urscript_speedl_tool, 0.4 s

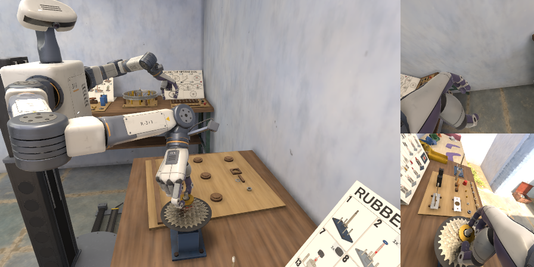R -37 389 512, 21 98 -6, -30 0 -96, 21, tips 15 22 106, 17 71 108, 6 45 63, -10 42 56, -22 42 51. L -171 290 1315, 1 100 -1, -81 1 -58, 55, tips 15 -12 124, 24 -82 125, 7 -82 125, -10 -40 66, -21 -39 59. Base. Camera 526, 0 36 93, 100 0 0

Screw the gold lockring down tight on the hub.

speedl(in_tool([0.000, 0.000, 0.000, 0.03, 0.00, -0.10]), a=5) # right
rq_move(238) # right
set_thumb([0.000, 0.000, 0.000]) # right
set_index([0.000, 0.000, 0.000]) # right
set_middle([0.000, 0.000, 0.000]) # right
set_ring([0.000, 0.000, 0.000]) # right
set_little([0.000, 0.000, 0.000]) # right
speedl(in_tool([0.000, 0.000, 0.000, 0.00, 0.00, 0.00]), a=5) # left
rq_move(107) # left
set_thumb([0.000, 0.000, 0.000]) # left
set_index([0.000, 0.000, 0.000]) # left
set_middle([0.000, 0.000, 0.000]) # left
set_ring([0.000, 0.000, 0.000]) # left
set_little([0.000, 0.000, 0.000]) # left
set_base([0.000, 0.000, 0.000])
